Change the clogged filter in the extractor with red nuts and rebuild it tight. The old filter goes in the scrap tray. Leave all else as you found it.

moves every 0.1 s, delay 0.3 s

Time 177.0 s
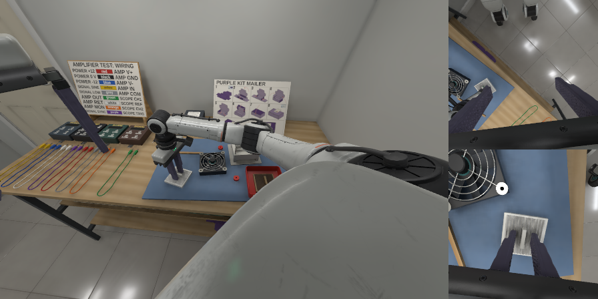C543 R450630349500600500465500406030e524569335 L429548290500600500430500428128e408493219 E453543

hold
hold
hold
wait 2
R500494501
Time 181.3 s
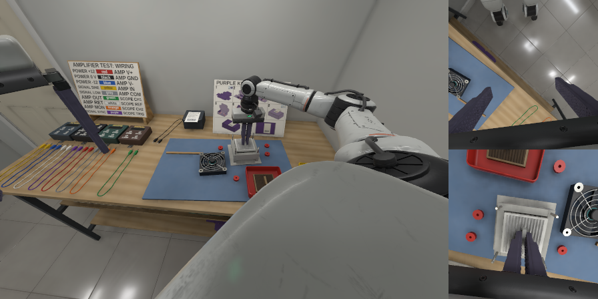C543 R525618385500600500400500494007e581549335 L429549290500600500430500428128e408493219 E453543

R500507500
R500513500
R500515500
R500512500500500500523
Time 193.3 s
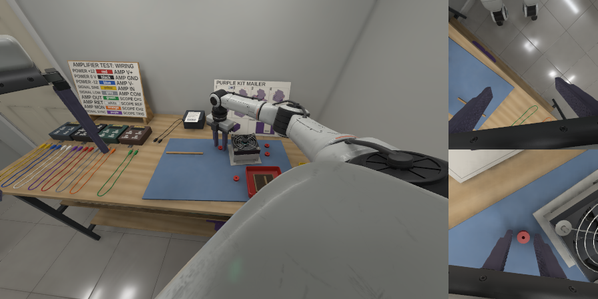C543 R496633395500600500577500436044e548558342 L429549290500600500430500428128e408493219 E453543

R500500500500500500460
R500500500500500500460
R500500500500500500460
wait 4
R500500500500500500460
hold
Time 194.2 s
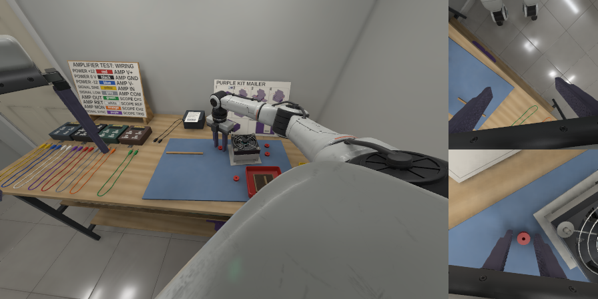C543 R496634395500600500577500436044e548559342 L429548290500600500430500428128e408493219 E453543

hold
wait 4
R500492500500491500500
R500484500500482500500
R500476500500479500500
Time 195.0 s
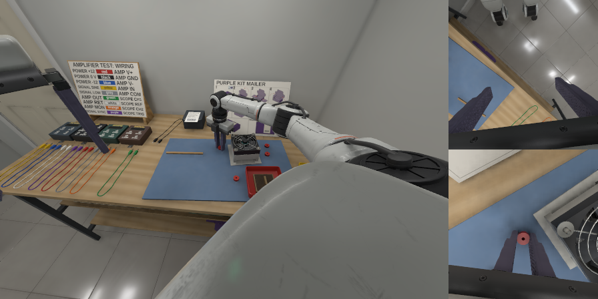C543 R496634395500600500577500436023e548559342 L429549290500600500430500428128e408493219 E453543

R500471500500479500500
R500468500500479500500e505484503
R501464500500479500500
R510461501500480500500
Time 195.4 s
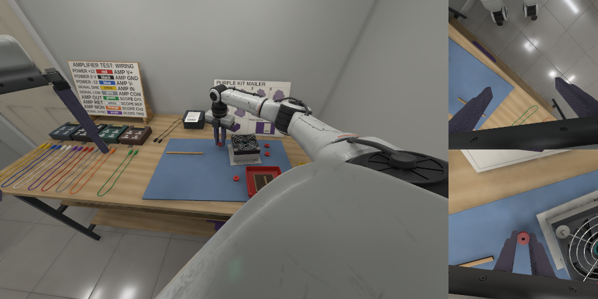C543 R496626395500600500591500458023e549557342 L429548290500600500430500428128e408493219 E453543

R519461503500480500500
R529475505499479500500
R533493506499479500500
R526507505500479500500
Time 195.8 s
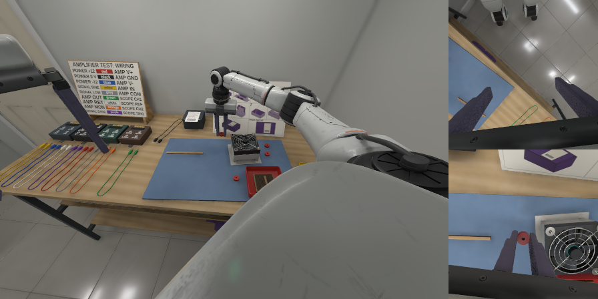C543 R500607396500600501600500493023e554548344 L429548290500600500430500428128e408493219 E453543

R515513503500481500500
R507510501500489499500
hold
R500500500500499500500
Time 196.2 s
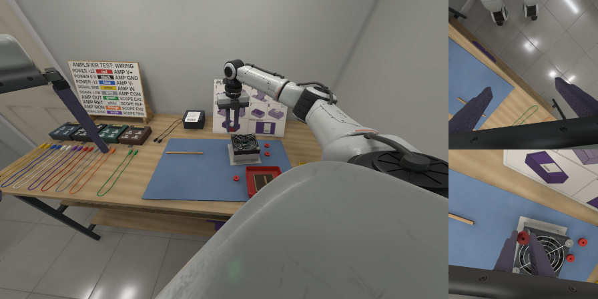C543 R510607398500600500598500521023e561547342 L429548290500600500430500428128e407493219 E453543

hold
hold
R500502500
R500504500
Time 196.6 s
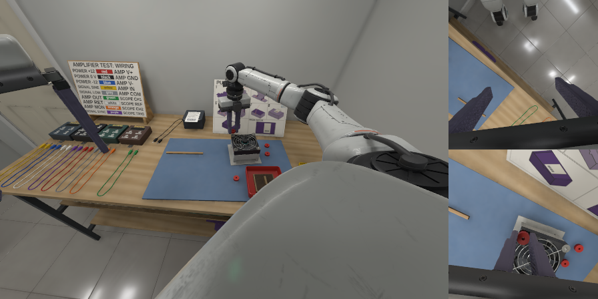C543 R512609398500600500596500527023e562548342 L429548290500600500430500428128e408493219 E453543

R500506500
R500506500
R500506500
R500505500
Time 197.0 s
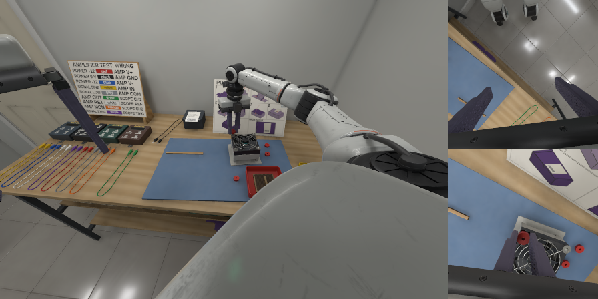C543 R512610398500600500596500527023e562548342 L429548290500600500430500428128e408493219 E453543

R500503500
R500501500500502500500
R500501500500511500500
R500501500500523500500
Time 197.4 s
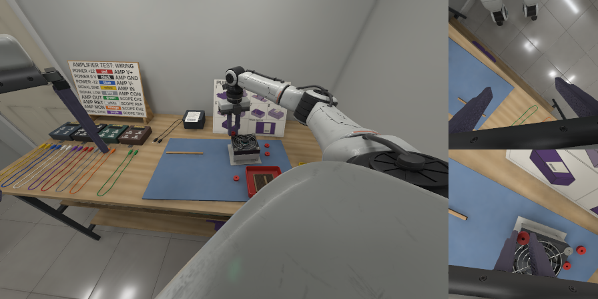C543 R512612398500600500596500527023e562549342 L429548290500600500430500428128e408493219 E453543

R500501500500537500500
R500501500500548500500e502499499
R500501500500553500500
R500501500500554500500
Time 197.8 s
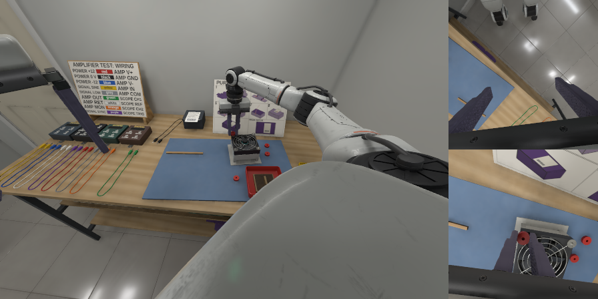C543 R512612398500600500600500503023e562549342 L429548290500600500430500428128e408493219 E453543

R500501500500553500500
R500501500500553500500
R500501500500553500500
R500501500500553500500
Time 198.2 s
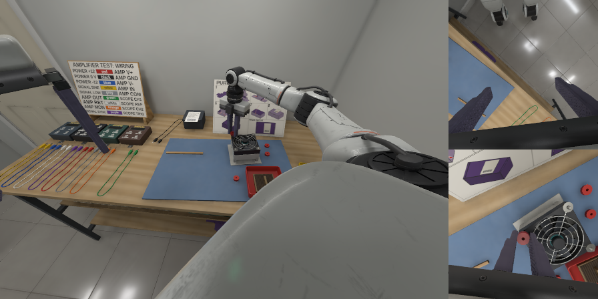C543 R511612398500600500572500430023e562549342 L429548290500600500430500428128e408493219 E453543

R500501500500553500500e501498500
R500501500500553500500
R500501500500554500500
R500501500500554500500
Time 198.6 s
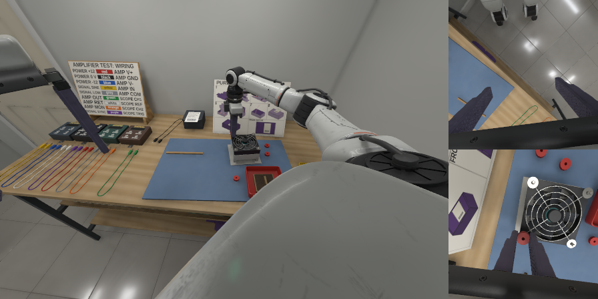C543 R511612398500600500499500400023e562551342 L429548290500600500430500428128e408493219 E453543

R500501500500553500500
R500501500500553500500
R500501500500553500500
R500501500500553500500
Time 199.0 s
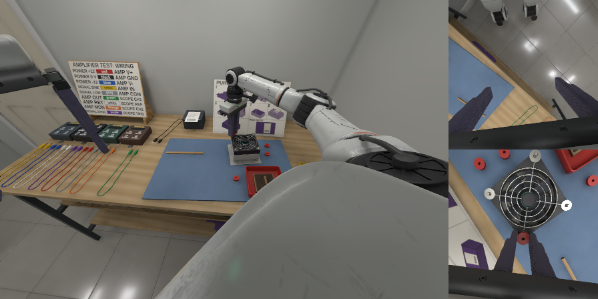C543 R511612398500600500427500432023e562551342 L429548290500600500430500428128e408493219 E453543

R500501500500553500500e500500500
R500501500500554500500
R500501500500554500500
R500501500500553500500
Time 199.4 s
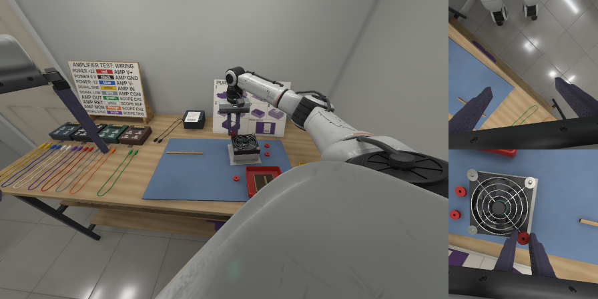C543 R511612398500600500401500516023e561552342 L429548290500600500430500428128e408493219 E453543

R500501500500553500500
R500501500500553500500
R500501500500553500500e500500500
R500501500500552500500
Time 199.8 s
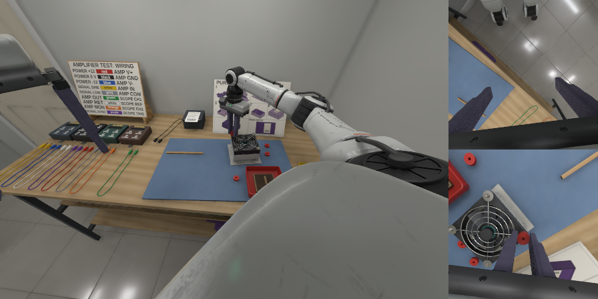C543 R512612398500600500436500577023e561553342 L429548290500600500430500428128e408493219 E453543

R500501500500542500500
R500501500500530500500
R500501500500516500500
R500501500500505500500
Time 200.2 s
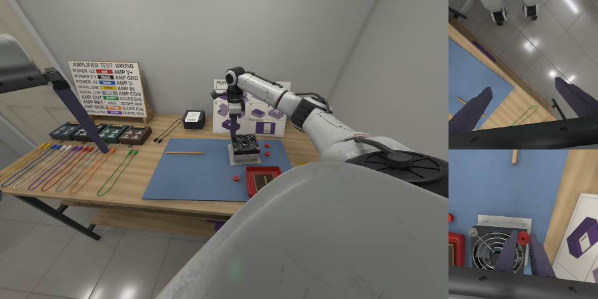C543 R512612398500600500508500600023e560553341 L429548290500600500430500428128e408493219 E453543

hold
hold
R500501500500500500511
hold
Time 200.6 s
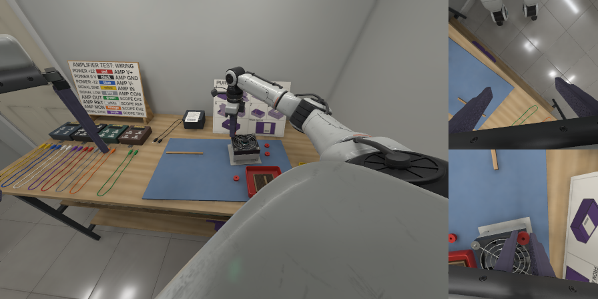C543 R512612398500600500528500596023e560554341 L429548290500600500430500428128e408493219 E453543

hold
hold
hold
hold
R500500500500493500500
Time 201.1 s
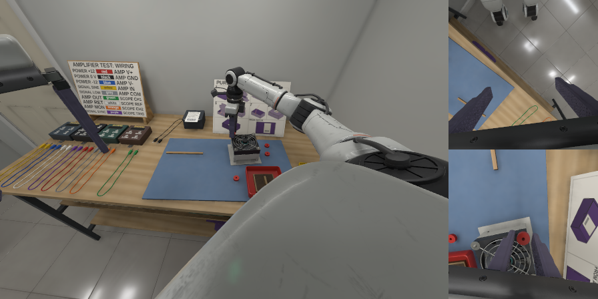C543 R511613398500600500529500596034e560554341 L429548290500600500430500428128e408493219 E453543

R500499500500483500500
R500499500500469500500
R500499500500456500500
R500500500500448500500
R500500500500446500500
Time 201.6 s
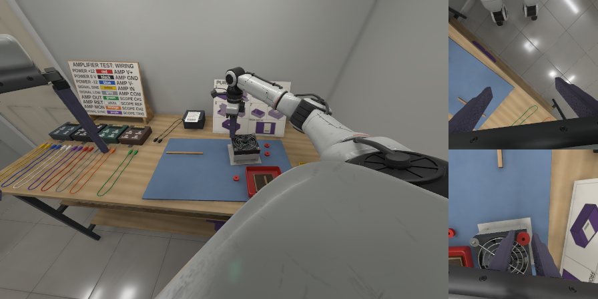C543 R511612398500600500517500599034e560554341 L429548290500600500430500428128e408493219 E453543

R500500500500446500500e502494501
R500500500500446500500
R500500500500445500500
R500500500500445500500
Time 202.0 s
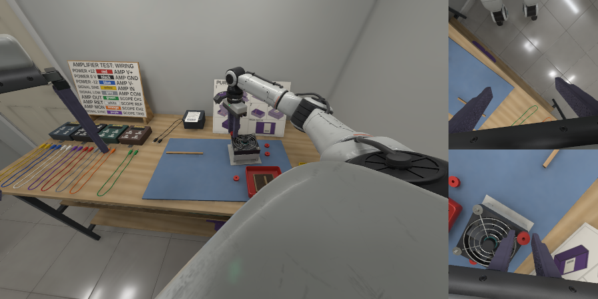C543 R512612397500600500446500584034e561553341 L429548290500600500430500428128e408493219 E453543

R500500500500446500500
R500500500500446500500
R500500500500446500500
R500500500500446500500
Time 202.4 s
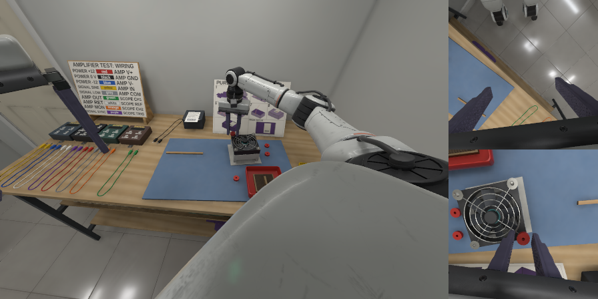C543 R511612398500600500400500506034e562552341 L429548290500600500430500428128e408493219 E453543

R500500500500445500500e500496501
R500500501500445500500
R500500501500446500500
R500500500500446499500
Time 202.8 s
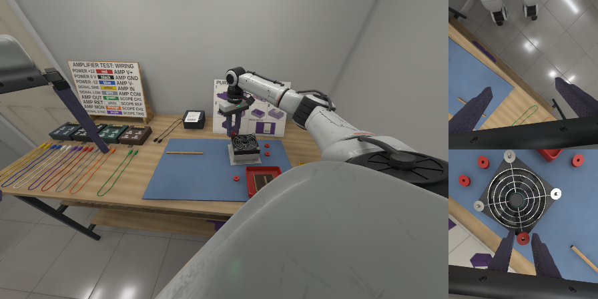C543 R511612397500600500421500439034e562552341 L429548290500600500430500428128e408493219 E453543

R500500500501445500500
R500500500501445500500
R501500500500446500500e502495500
R500500500500446500500
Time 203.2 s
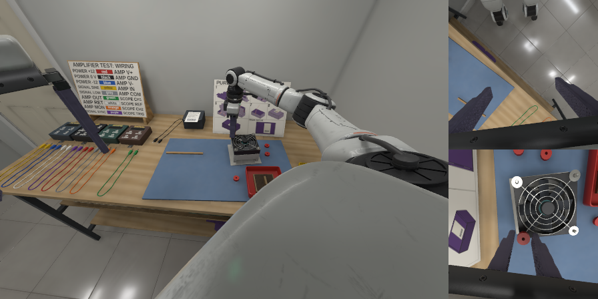C543 R511612398500600500502500400034e561550342 L429549290500600500430500428128e408493219 E453543

R500500500500446500500
R500500499500445500500
R499500500500445500500
R500500500500446500500
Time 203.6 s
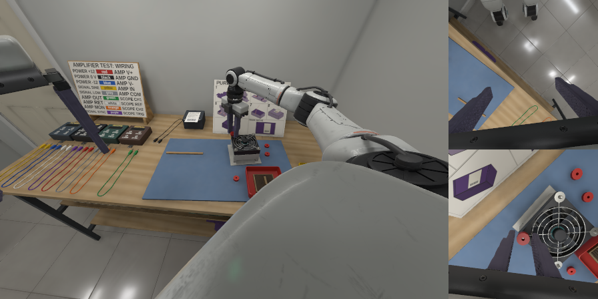C543 R512612398500600500575500434034e562549342 L429549290500600500430500428128e407493219 E453543

R500500500500452500500
R500500500500463500500
R500500500500477500466
R500500500500490500500
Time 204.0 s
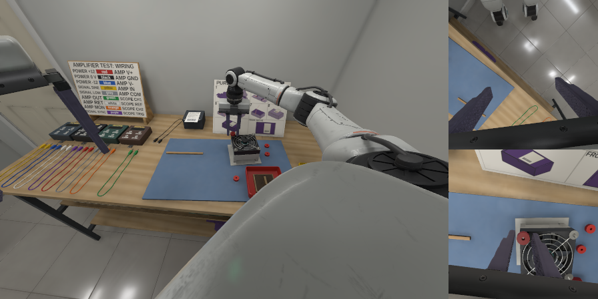C543 R512613397500600500600500501034e562549342 L429549290500600500430500428128e407493219 E453543

hold
hold
hold
hold
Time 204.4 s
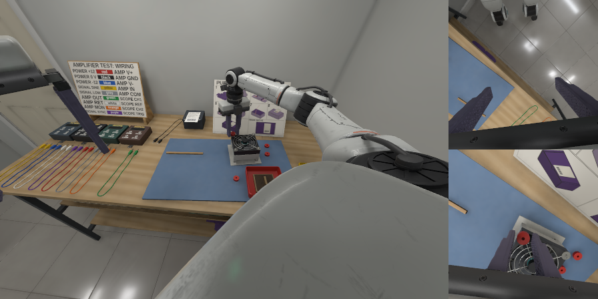C543 R512613397500600500592500538025e562549342 L429549290500600500430500428128e407493219 E453543

R500500501500507500500
R500500501500518500500
R500500501500532500500e501497500
R500500501500545500500
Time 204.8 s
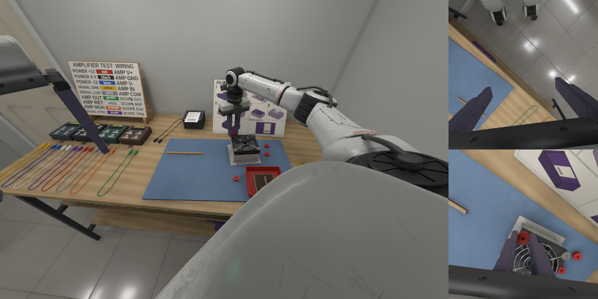C543 R512613397500600500592500538023e562549342 L429549290500600500430500428128e407493219 E453543

R500500501501552500500
R500500501501555500500
R500500501500555500500
R500500500500555500500
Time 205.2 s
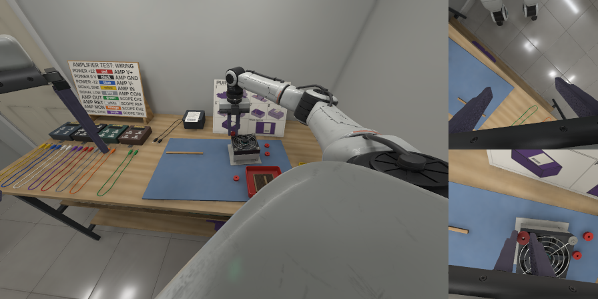C543 R511612398500600499600500493023e562548342 L429548290500600500430500428128e408493219 E453543

R500500500500555500500
R501500500500555500500e501499500
R501500500500555500500
R501500500500555500500
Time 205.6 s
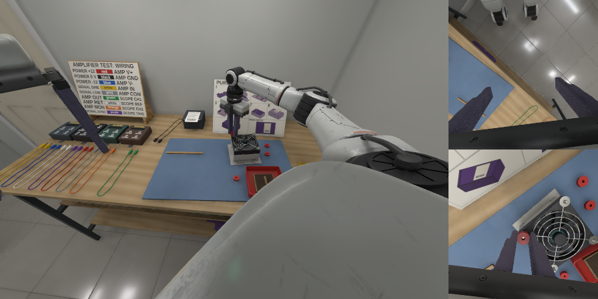C543 R511612398500600500562500422023e562550342 L429548290500600500430500428128e408493219 E453543

R501500500500555500500
R501500500500554500500
R501500500500554500500
R501500500499555500500
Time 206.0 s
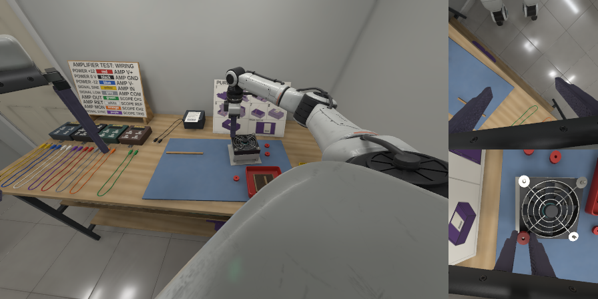C543 R511612398500600500483500401023e562550342 L429548290500600500430500428128e408493219 E453543

R500500500499555500500e499499500
R500500500500555500500
R500500499500555500500
R500500499500555500500
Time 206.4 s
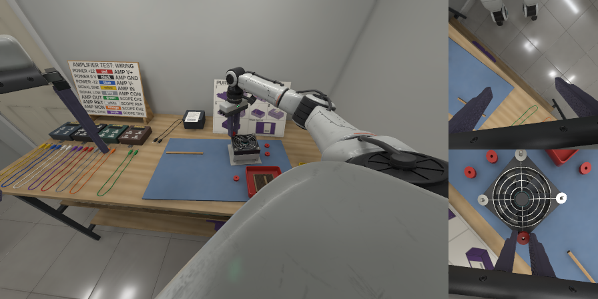C543 R512612398500600500416500446023e561552342 L429548290500600500430500428128e408493219 E453543

R500500499500555500500
R500500499500555500500
R500500500500555500500
R500500500500554500500e500499500
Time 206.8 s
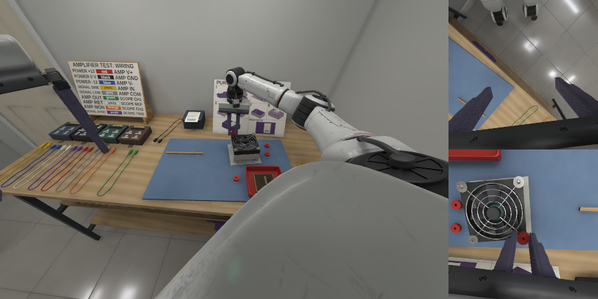C543 R512613398500600500407500536023e561553341 L429548290500600500430500428128e408493219 E453543

R500500500500554501500
R500500500500555501500
R500500500500549500500
R500500500500538500500
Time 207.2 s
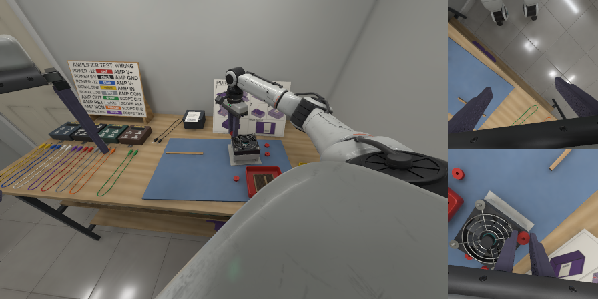C543 R512613398500600500454500589023e561553341 L429548290500600500430500428128e408493219 E453543

R500500500500525500500
R500500500500511500500
hold
hold
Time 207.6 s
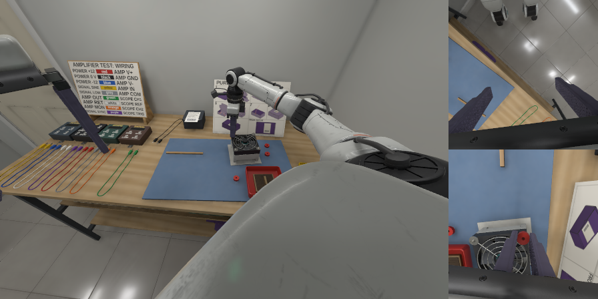C543 R512613398500600500524500597023e561554341 L429548290500600500430500428128e408493219 E453543

R500500500500500500511
hold
hold
hold
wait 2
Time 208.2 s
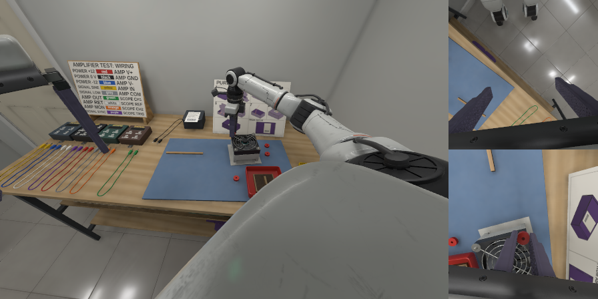C543 R512613398500600500533500594023e560554341 L429548290500600500430500428128e408493219 E453543

R500500500500498500500
R500500500500488500500
R500500500500475500500
R500500500500461500500
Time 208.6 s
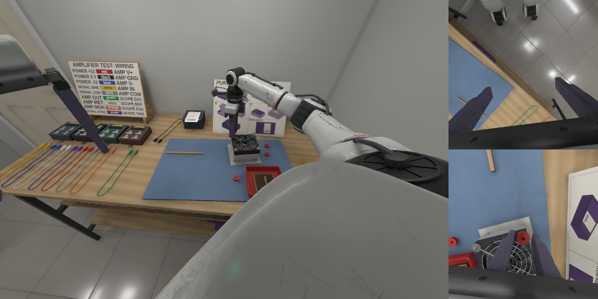C543 R512613398500600500533500594034e560554341 L429548290500600500430500428128e408493219 E453543

R500500500500451500500
R500500500500447500500e502494501
R500500500500445500500
R500499500500445500500
